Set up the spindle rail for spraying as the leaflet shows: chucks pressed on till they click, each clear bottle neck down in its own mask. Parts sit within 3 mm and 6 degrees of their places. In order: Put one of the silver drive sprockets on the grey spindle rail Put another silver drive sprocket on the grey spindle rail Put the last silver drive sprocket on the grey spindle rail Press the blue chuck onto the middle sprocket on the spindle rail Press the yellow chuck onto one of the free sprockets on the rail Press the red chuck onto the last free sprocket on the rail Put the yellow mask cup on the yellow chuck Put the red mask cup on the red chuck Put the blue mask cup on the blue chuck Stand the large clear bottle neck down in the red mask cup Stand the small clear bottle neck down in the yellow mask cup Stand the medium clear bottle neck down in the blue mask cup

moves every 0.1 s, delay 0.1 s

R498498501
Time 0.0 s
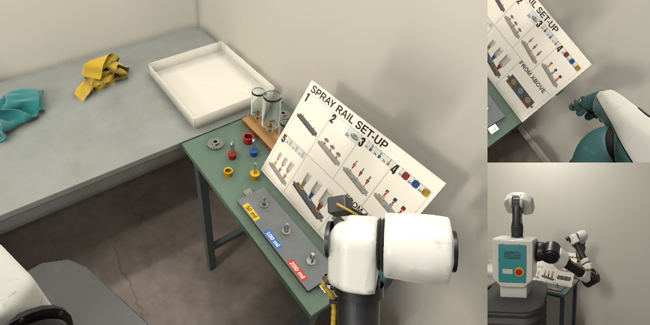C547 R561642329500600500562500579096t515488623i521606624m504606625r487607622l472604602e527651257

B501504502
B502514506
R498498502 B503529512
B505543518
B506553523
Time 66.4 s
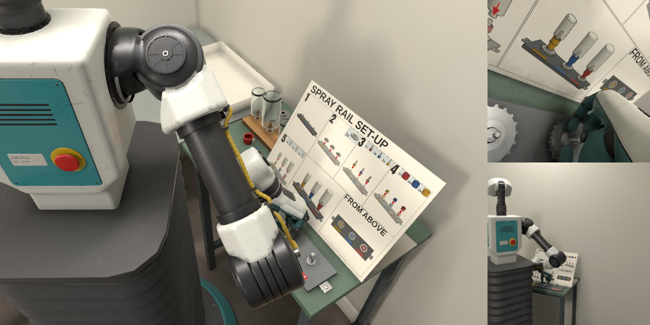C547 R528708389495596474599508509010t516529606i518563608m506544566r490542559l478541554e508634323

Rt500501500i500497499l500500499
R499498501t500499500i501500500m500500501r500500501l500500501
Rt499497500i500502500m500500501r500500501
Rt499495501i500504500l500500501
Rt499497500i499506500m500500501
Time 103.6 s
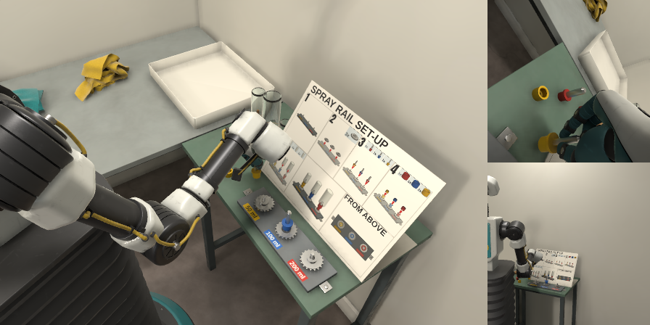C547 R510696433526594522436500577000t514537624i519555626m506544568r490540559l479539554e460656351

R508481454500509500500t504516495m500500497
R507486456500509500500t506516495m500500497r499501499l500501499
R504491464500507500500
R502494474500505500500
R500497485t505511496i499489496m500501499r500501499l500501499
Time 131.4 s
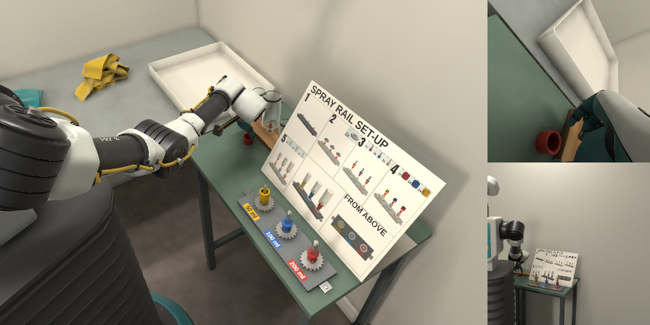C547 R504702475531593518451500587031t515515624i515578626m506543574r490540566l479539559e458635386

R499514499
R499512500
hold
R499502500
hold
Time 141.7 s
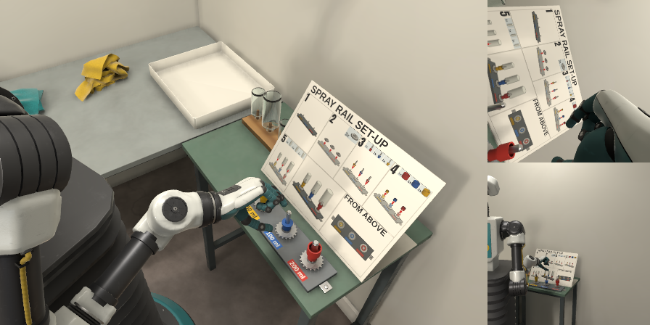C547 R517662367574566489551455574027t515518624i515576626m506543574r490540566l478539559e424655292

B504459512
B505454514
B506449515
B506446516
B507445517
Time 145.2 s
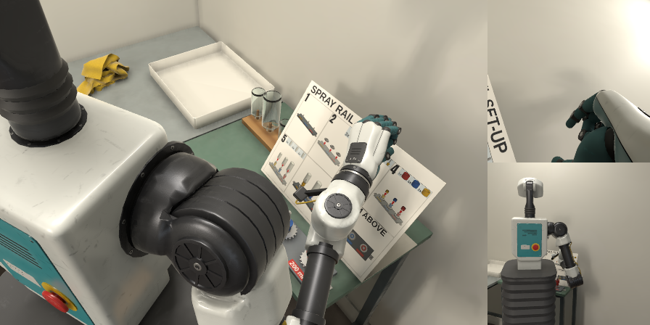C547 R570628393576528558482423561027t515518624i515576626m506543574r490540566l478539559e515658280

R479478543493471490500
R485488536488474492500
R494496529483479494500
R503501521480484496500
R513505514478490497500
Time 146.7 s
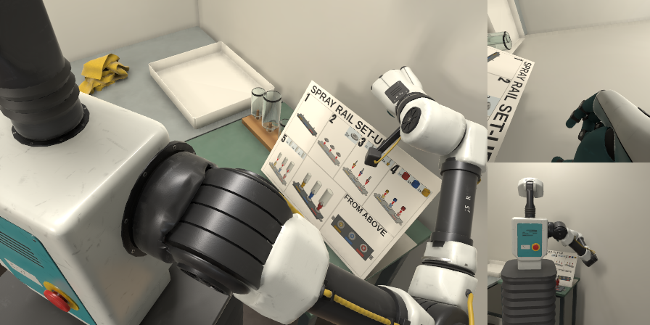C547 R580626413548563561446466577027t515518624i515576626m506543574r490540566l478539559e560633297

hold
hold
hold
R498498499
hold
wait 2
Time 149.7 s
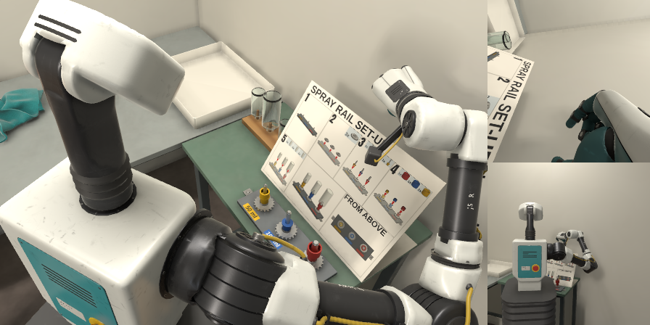C547 R580625413548563561447467578027t515518624i515576626m506543574r490540566l478539559e573652309

Re508514513
Re508514514
R498499500e507512513
Re506511511
Re505508509
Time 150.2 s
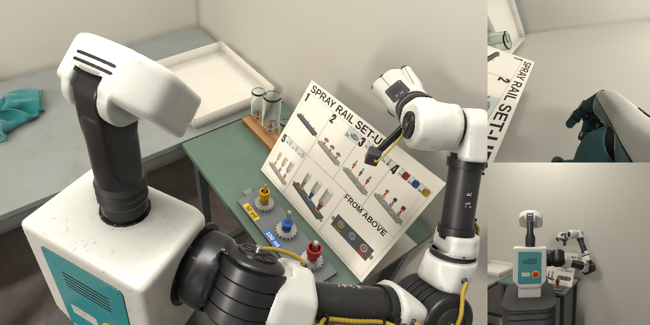C547 R580625413548563561446466578027t515518624i515576626m506543574r490540566l478539559e577659317

Re504508508
R499499500e503507506
Re503506505
R499500500
hold
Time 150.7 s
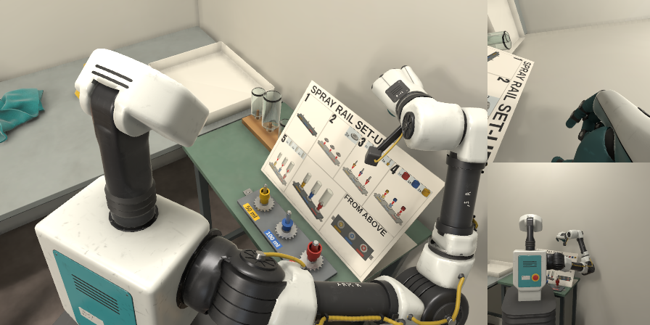C547 R580625413548563561446466577027t515518624i515576626m506543574r490540566l478539559e579663321

hold
hold
hold
hold
R506505497497499502500
R515512492495499504500
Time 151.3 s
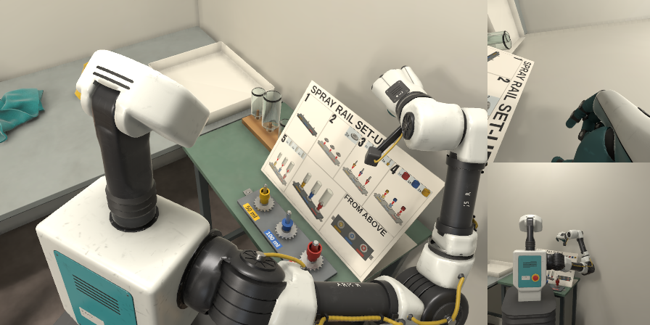C547 R580625413548563561446466578027t515518624i515576626m506543574r490540566l478539559e579663321

R526520488491498507500
R533525485489498508500
R537526486487496509500
R539525486487494509500
R537526487490492509500
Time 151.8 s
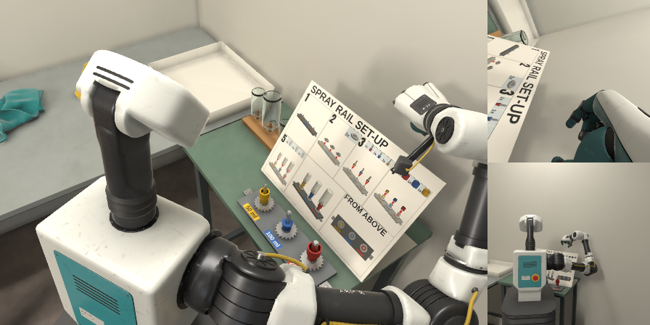C547 R592635407539576552447472580027t515518624i515576626m506543574r490540566l478539559e580662315

R535529485492491508500
R529532484495491506500
R525532484497492505500
R519532485498493504500
R516530487499494503500
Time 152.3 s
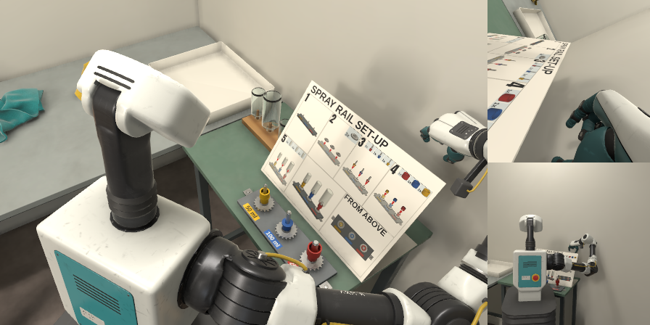C547 R607650401522585547439474575027t515518624i515576626m506543574r490540566l478539559e580662313

R512528488499495502500
R509527490499495501500
R507525490499495500500
R505524492499495499500
R503524492499495498500
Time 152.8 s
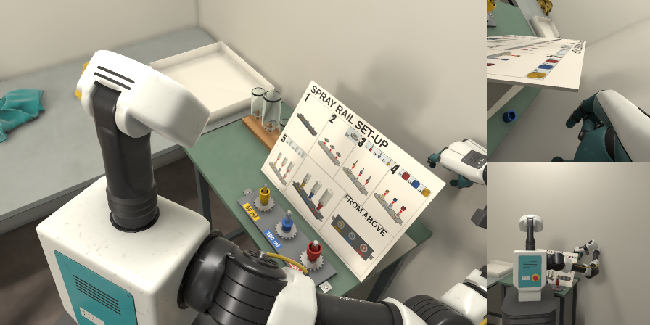C547 R613664395514587548434473570027t515518624i515576626m506543574r490540566l478539559e579665309

R501525493499495497500
R500528493499495496500
R498531494499495494500
R495534497498495492500
R493535502497495491500
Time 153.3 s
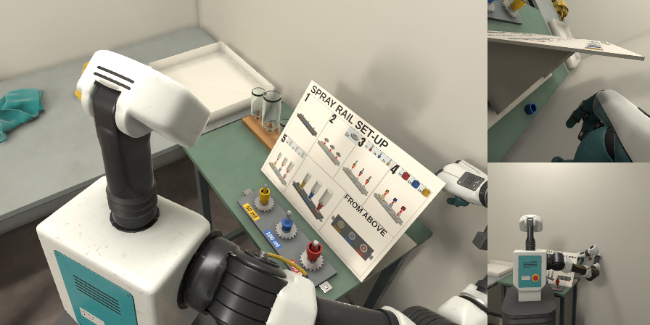C547 R615677392515587548427477564027t515518624i515576626m506543574r490540566l478539559e577668306

R492529509496497491500
R492521514495499492500
R495510511
hold
hold
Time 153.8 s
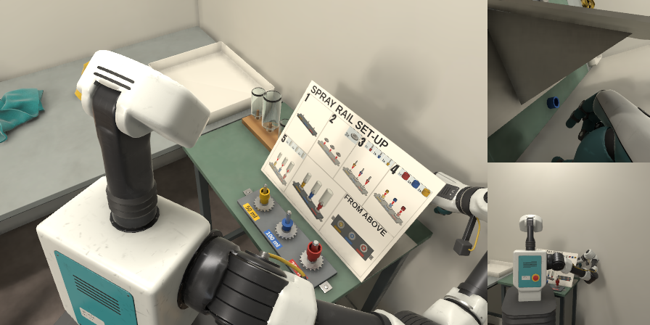C547 R612690396524587543422491562027t515518624i515576626m506543574r490540566l478539559e575674308

hold
hold
hold
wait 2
R495503507501499499500
R491508516503498498500
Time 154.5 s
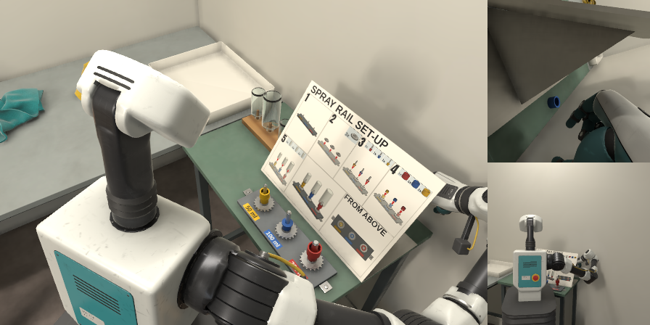C547 R613690396524587543422491562027t515518624i515576626m506543574r490540566l478539559e575674308

R487513524505497498500
R486514527505496499500
R485516527505495499500
R483516526505494498500
R482516524505494497500
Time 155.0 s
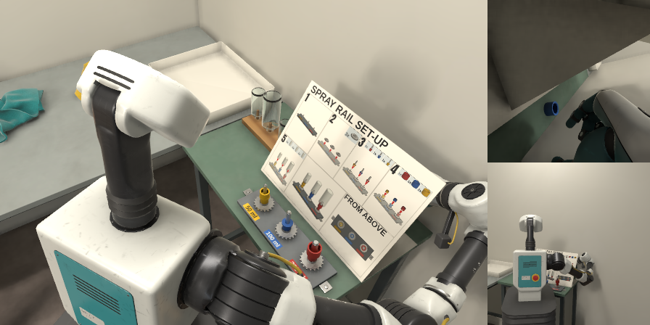C547 R607697408523583550418488556027t515518624i515576626m506543574r490540566l478539559e571680315

R481514524504494496500
R480512523502493496500
R478509522500493496500
R477505516498493496500
R478503511497495496500
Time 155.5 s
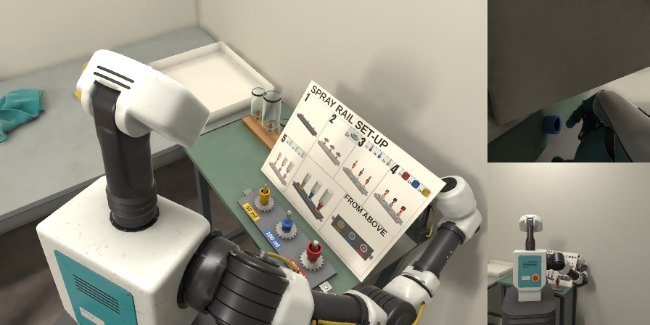C547 R598704419522580556412492547027t515518624i515576626m506543574r490540566l478539559e566686324

R485500505
hold
R498498499500499500500
hold
hold
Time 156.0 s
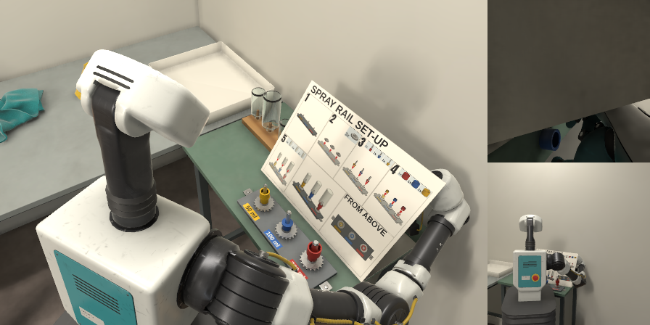C547 R594704421522581555410495543027t515518624i515576626m506543574r490540566l478539559e564687327

hold
R498504500
R498509500
R498512500
R498509500
R498504500
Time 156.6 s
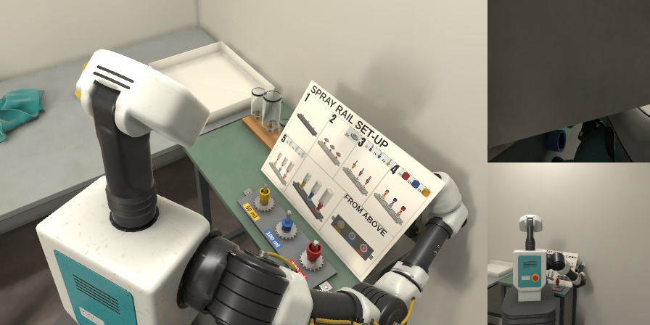C547 R594708421522581555410495543027t515518624i515576626m506543574r490540566l478539559e564688327

hold
hold
Rt500505500i500494500
hold
Ri500494500
Rt500504500i500494500
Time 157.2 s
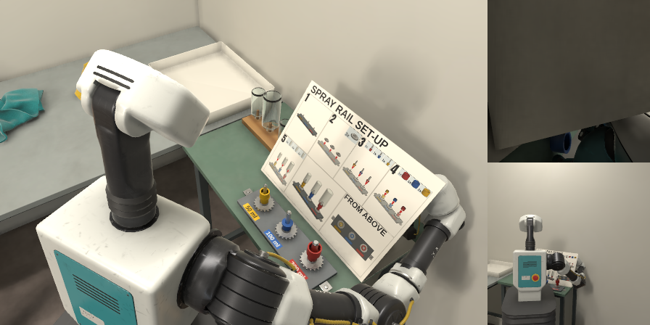C547 R594709421522581555410495543021t515521624i515572626m506543574r490540566l478539559e563689327

Rt500504500i500494500
Rt500504500i500493500
Rt500504500i500493500
Rt500503499i500495498
Rt500509498i501491497m500501498r500500498l501500499
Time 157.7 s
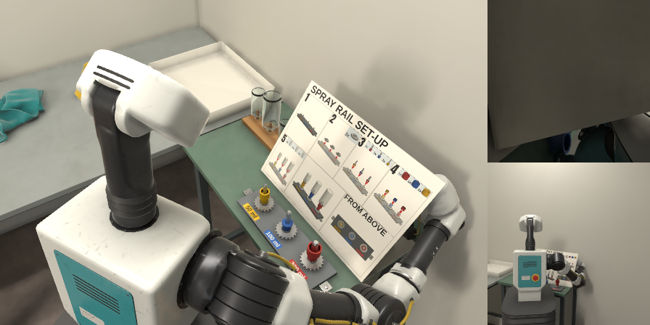C547 R594709421522581555410495543015t515525625i515566626m506543574r490540566l478539559e563689327

Rt501514496i502487495m501500497r500500497l501500497
Rt501515496i502487496
Rt501516496i502486496m500500497r500500497
R499496500m500500497r500500497l500500498
R499495500m500500497l500500498
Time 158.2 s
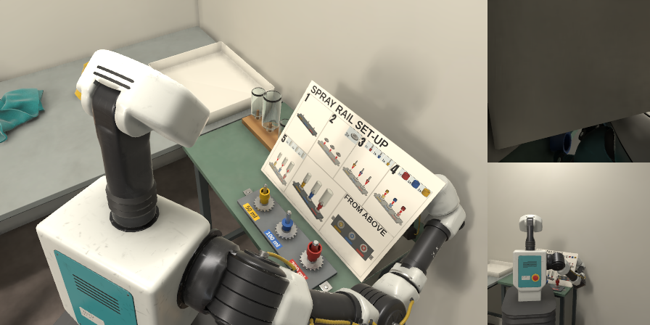C547 R594709421522581555410495543013t515526624i515564625m507543571r490540563l479539556e563689327

R500493499t501514497m500500497r500500497l500501498
R505492498501502501500
R512490497501505502500m500500497r500501497l500501498
R518489493502507503500
R519487488502507503500t501515496m500500497r499501498l500501498
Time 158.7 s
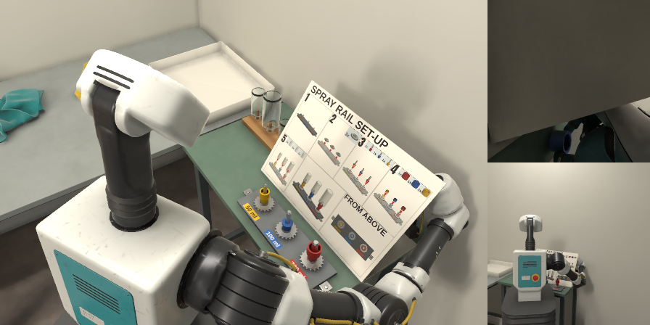C547 R596707421522580555411494545013t515526624i515564625m507544567r491540559l479541554e564688326

R517486482502506503500
R515485478502505503500
R514483476501504503500m500501499r500501499l500500499
R514482477499503503500
R513481477497503503500
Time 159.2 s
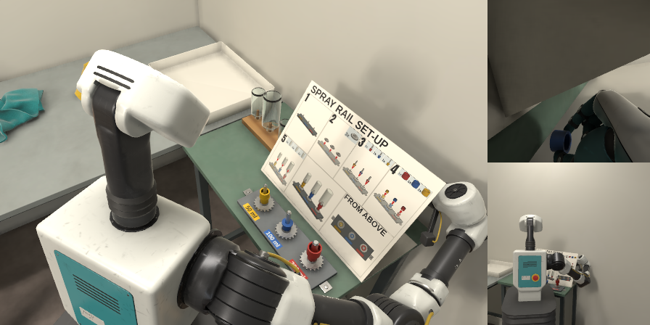C547 R604701413523580555416488553013t515526624i515564625m507544563r490541557l478542552e568684318

R512482477496503502500
R510482475495504502500
R509482473494505501500
R507483475493505501500
R506486479494504501500
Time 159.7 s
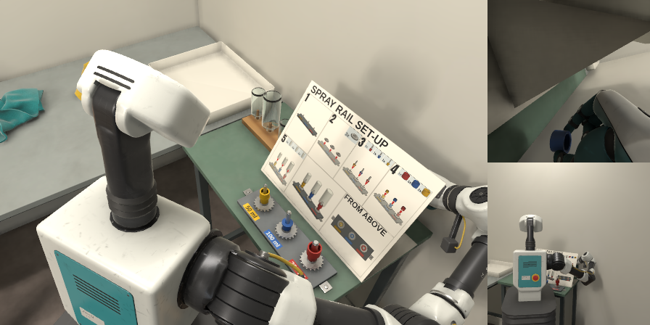C547 R610693401523584549420488559013t515526624i515564625m507545563r490542556l478541551e573677311

R503491488
R501495494498501500500
hold
hold
hold
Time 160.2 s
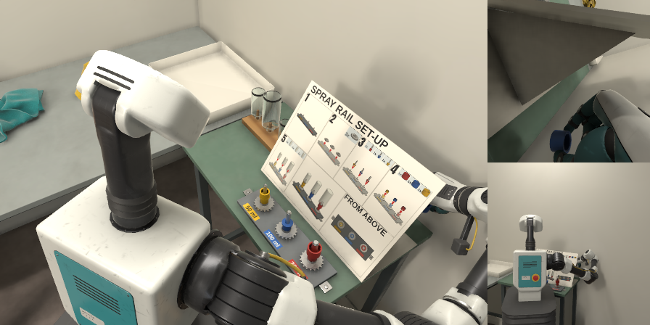C547 R612690395524587543423491563013t515526624i515564625m507545563r490542556l478541551e575674307

R499495495503499502500
R500489490505499504500
R503479489506500507500
R505468492506502508500
R505464497505503508500
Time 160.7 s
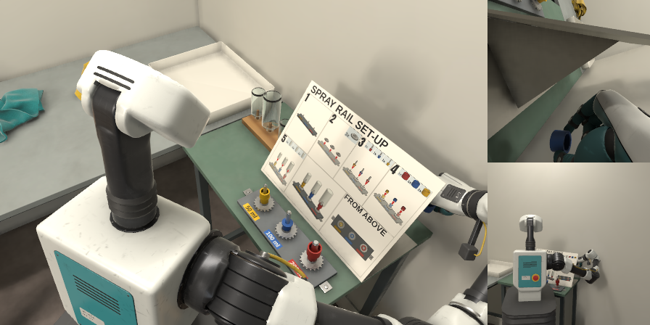C547 R613685393519586548423483562013t515526624i515564625m507545563r490542556l478541551e575672304

R504464501504504507500
R502467504503505505500
R500469505502505504500
R497471505501504502500
R495473506501504501500
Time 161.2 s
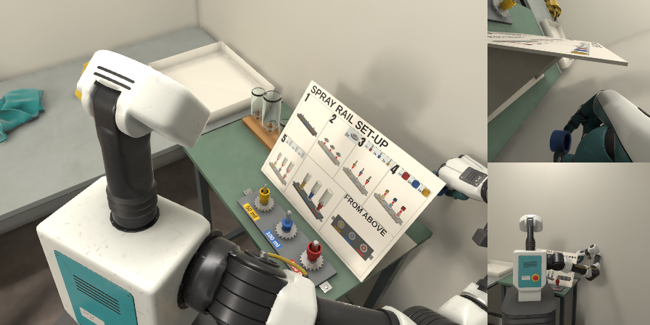C547 R615670394514585551430472565013t515526624i515564625m507545563r490542556l478541551e577667306

R493473507501504500500
R491474508501504500500
R489473508500504499500
R487472509500504498500
R485470510500505497500
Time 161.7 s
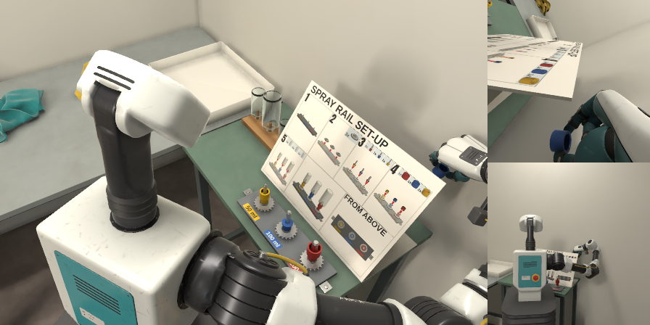C547 R612659397517584551434472570013t515526624i515564625m507545563r490542556l478541551e579665309

R482468512500505497500
R477467514501506496500
R473466514502506494500
R469469513504507492500
R466471511507507490500
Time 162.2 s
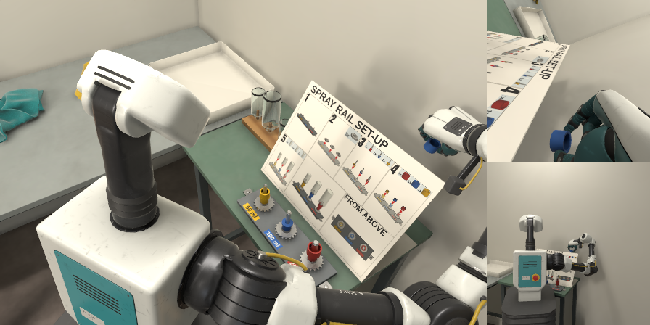C547 R603645404528582550439475575013t515526624i515564625m507545563r490542556l478541551e580662314

R465474510509506489500
R465474509509505488500
R467473510509504488500
R468472511509504488500
R473476510507503489500
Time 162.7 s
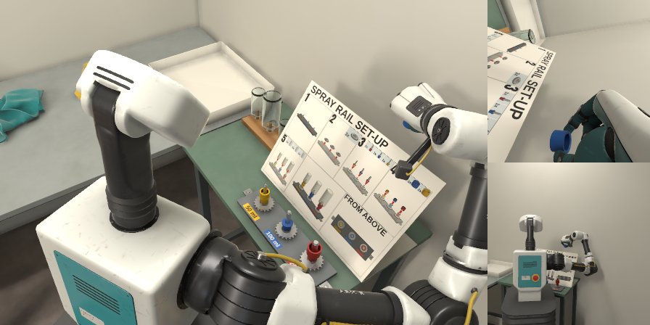C547 R588632409547568556442476578013t515526624i515564625m507545563r490542556l478541551e580662315

R479481508505502491500
R488488504503501495500
R494494501502500498500
hold
hold
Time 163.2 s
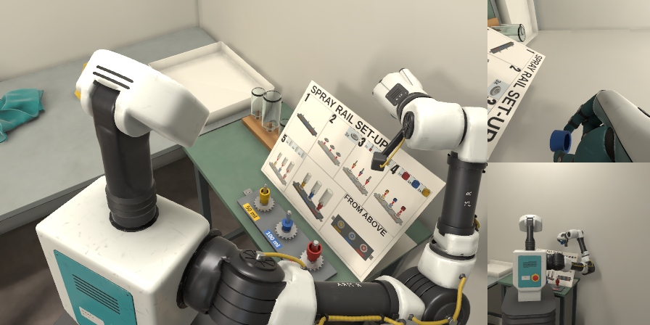C547 R582626412555559559441477578013t515526624i515564625m507545563r490542556l478541551e579662321

hold
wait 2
R499499500e499499496
Re498496493
Re497494489
Re496491487
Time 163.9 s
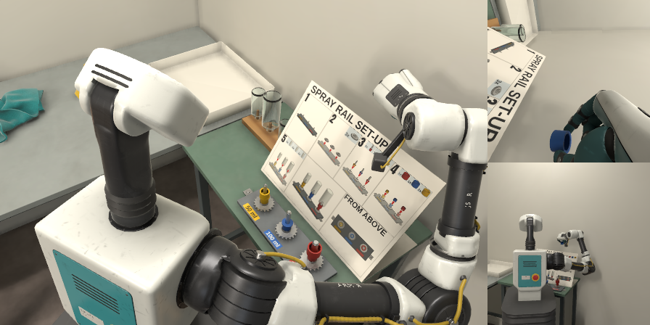C547 R582626412555560559441477577013t515526624i515564625m507545563r490542556l478541551e579662320

R498500500e495490485
Re494489484
Re494488483
Re494487483
Re493486483
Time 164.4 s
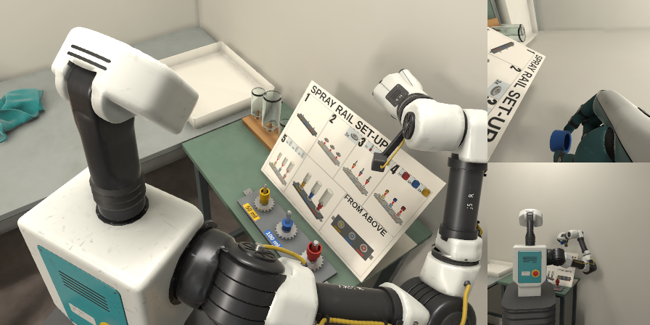C547 R582626412555559559441477578013t515526624i515564625m507545563r490542556l478541551e577658314

Re493485483
Re493485484
Re493485485
Re493485486
Re493485486
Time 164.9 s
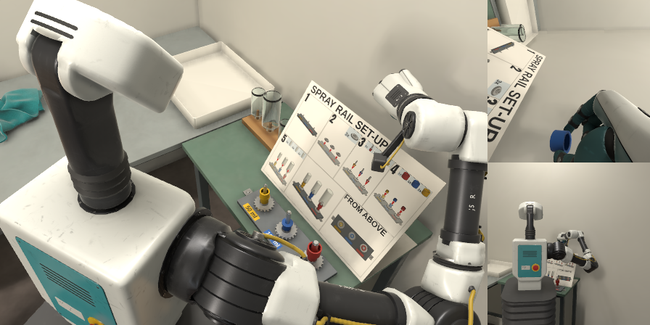C547 R582626412555559559441477578013t515526624i515564625m507545563r490542556l478541551e573651308

R498498499e493485487
Re493486488
Re493486489
Re492486489
Re492485490
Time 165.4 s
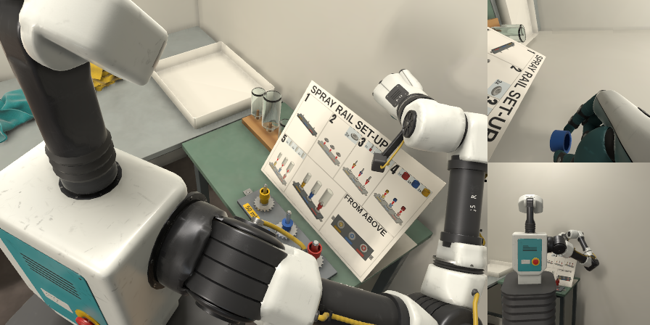C547 R582626412555559559441477577013t515526624i515564625m507545563r490542556l478541551e570645302

R498498500e492485490
Re492486491
Re494489493
Re496492495
hold
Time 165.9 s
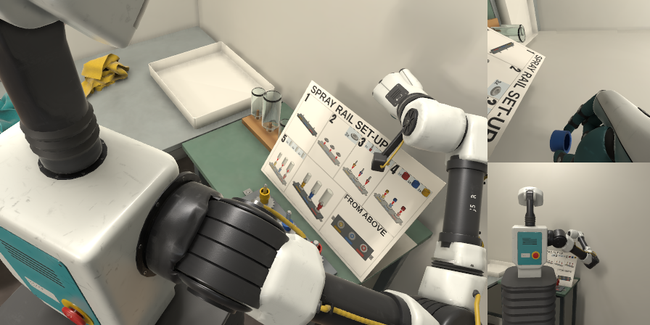C547 R582626412555559559441477577013t515526624i515564625m507545563r490542556l478541551e566639299

R499497500e499495497
hold
hold
hold
hold
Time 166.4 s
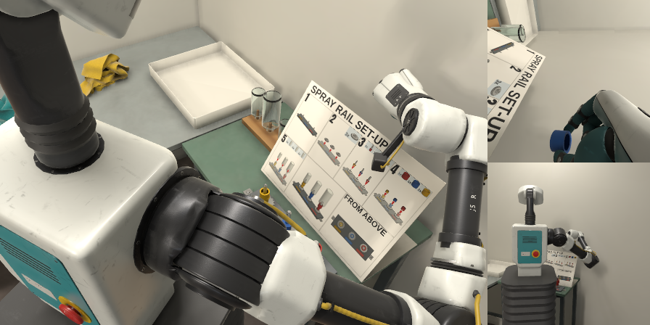C547 R582626412555559559441477577013t515526624i515564625m507545563r490542556l478541551e565638298

hold
B500501500
B500507498
B499518495
B498531491
B498543488
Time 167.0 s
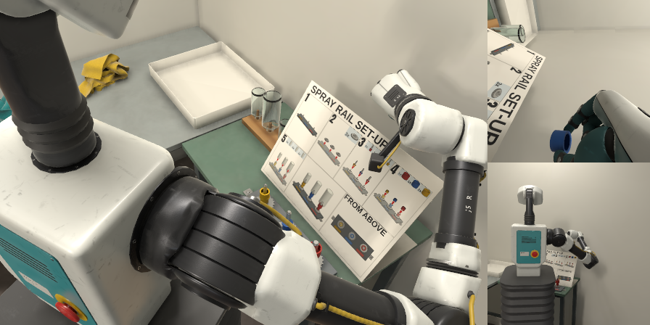C547 R580627412555560559442477578013t515526624i515564625m507545563r490542556l478541551e562638299

B498552485
B498560482
B498564481
B498567481
B497565481
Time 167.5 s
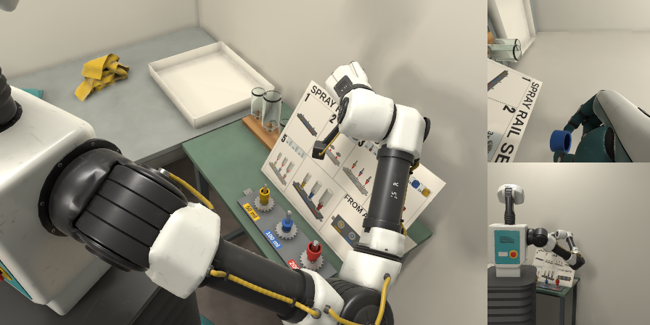C547 R558626418558559555446477581013t515526624i515564625m507545563r490542556l478541551e537638306

B497561482
B498555484
B498547487
B498538489
B499525493
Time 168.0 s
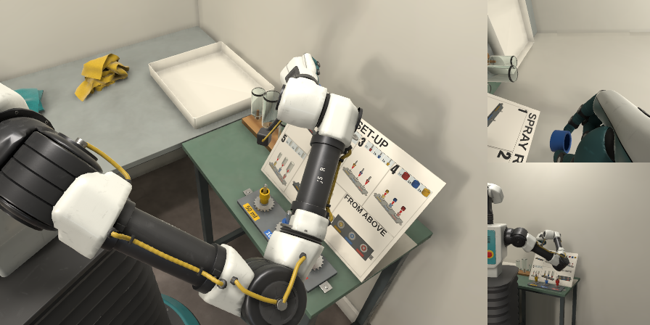C547 R537626425562559552451477584013t515526624i515564625m507545563r490542556l478541551e509638313

B500512496
hold
hold
hold
hold
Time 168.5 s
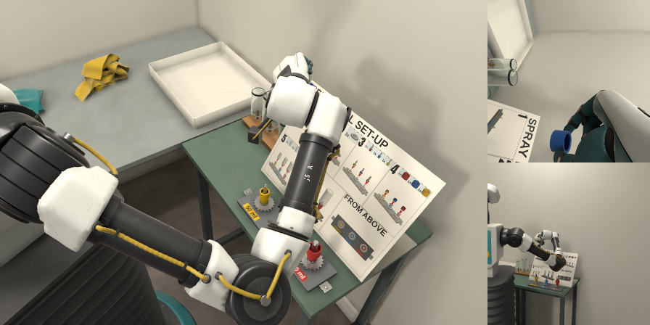C547 R535626425562560551452477585013t515526624i515564625m507545563r490542556l478541551e502638315

hold
hold
hold
hold
R499507494499497501500
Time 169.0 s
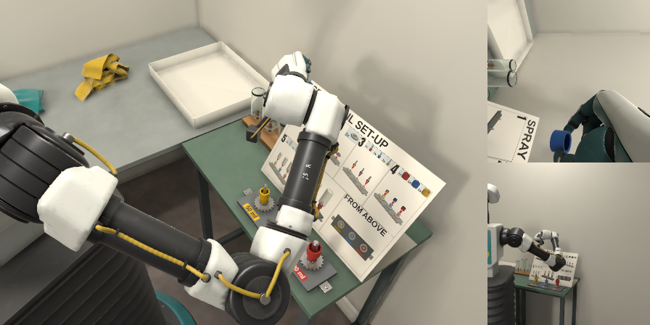C547 R534626426562559551452477585013t515526624i515564625m507545563r490542556l478541551e502638316

R497517488498493502500
R496529480496488502500
R496536475495485503500
R496539472494482503500
R497538472493481503500
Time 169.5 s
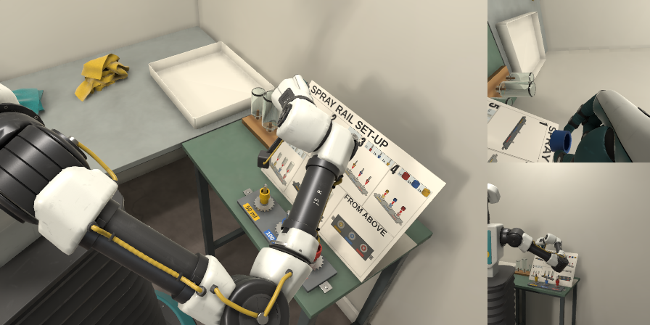C547 R533638418551564557440480577013t515526624i515564625m507545563r490542556l478541551e501636306

R497533473493480502500
R497530474493480501500
R496529473493480500500
R495531471492480499500
R495535468492480499500
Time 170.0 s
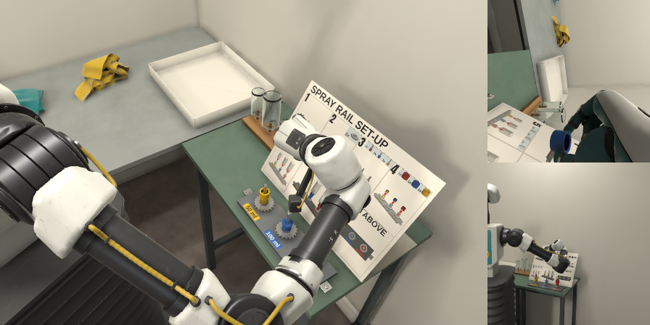C547 R531654405530572562419486556013t515526624i515564625m507545563r490542556l478541551e499635300

R494540466492481498500
R494546467492481498500
R494546471493482497500
R495540479494485498500
R496530486495489498500
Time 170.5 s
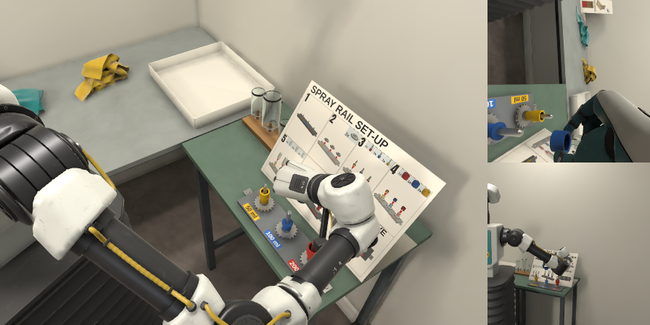C547 R528674390514578561405494530013t515526624i515564625m507545563r490542556l478541551e496638299

R498516494
R499506498498498499500
R499500500
hold
hold
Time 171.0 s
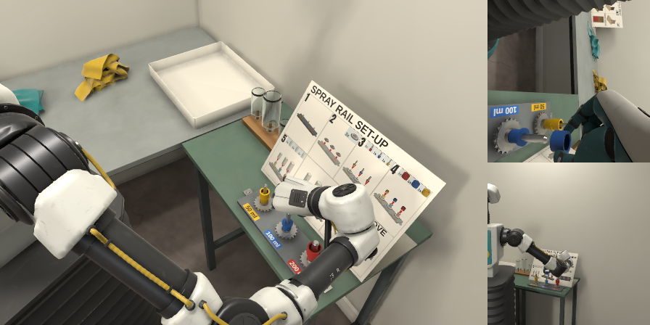C547 R528681388511580559403496523013t515526624i515564625m507545563r490542556l478541551e495642301

hold
hold
R500498501
hold
hold
R499499501
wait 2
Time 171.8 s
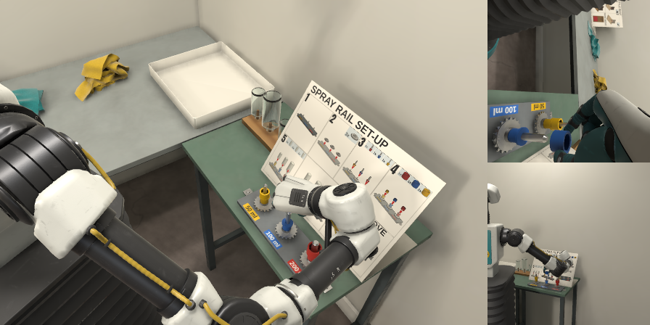C547 R528681388511580559403496524013t515526624i515564625m507545563r490542556l478541551e495642302

R498503500
R498508499
R498511499
R499510500t500514496r500501499
R499511501
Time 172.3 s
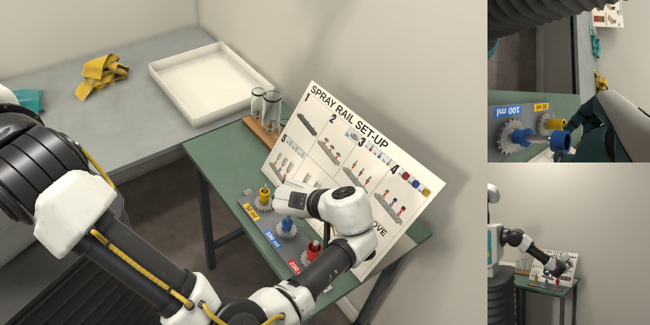C547 R528684388511580559403496524013t515526624i515564625m507545563r490542556l478541551e494643302

R499514501
R499518500
R499520500
R499519500
R499515500
